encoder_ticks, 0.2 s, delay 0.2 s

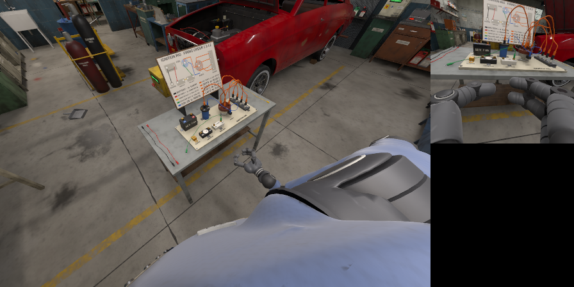R joints 10 69 -87 118 69 -16 130, 537 -418 924, 97 7 -22, 8 -99 6, 23, tips 0 -23 158, 15 22 160, -15 22 160. Torso joints 913. Base. Camera 120 -42 1722, 56 -26 -79, -43 -90 0
2162,2837,1062,3386,2828,1870,3532,23,0,-23,158,15,22,160,-15,22,160,913,0,0,2048

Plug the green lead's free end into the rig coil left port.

2227,2726,1126,3461,2801,1500,3429,23,0,-23,159,15,22,160,-15,23,160,913,0,0,2049
